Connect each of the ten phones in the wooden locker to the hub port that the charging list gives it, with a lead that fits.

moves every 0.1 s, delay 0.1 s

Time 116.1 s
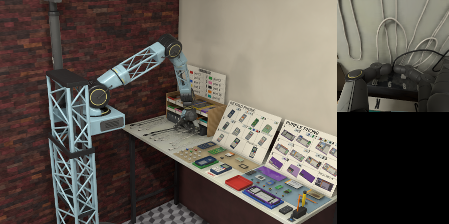C520 R541763862514598510430503572003t500485658i530624657m500512660r470625657e501602793

R502499505t500501501
R502498507
R505498507
R507499507
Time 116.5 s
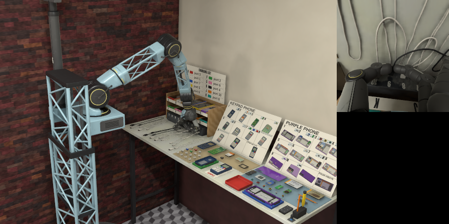C520 R541763863515598510430503572002t500486658i530624657m500512660r470625657e500602794

R508499507
R507499508
R507499508
R507499510
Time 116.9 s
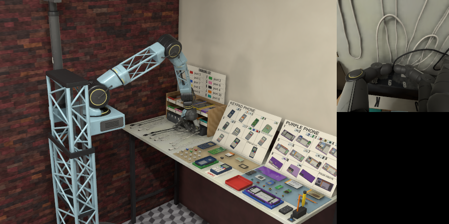C520 R542763863515598509431503572003t500486658i530624657m500512660r470625657e500603794

R500501501500500500500
hold
Rt500501500
hold
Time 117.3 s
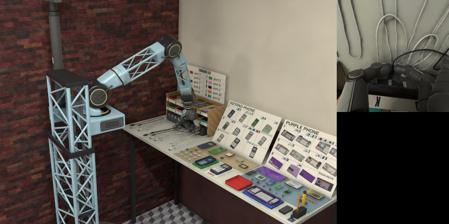C520 R542763863515598509431503572003t500486658i530624657m500512660r470625657e500602795

Rt500500499
hold
Rt500499499m500501500
R501496501t500496500m500504500
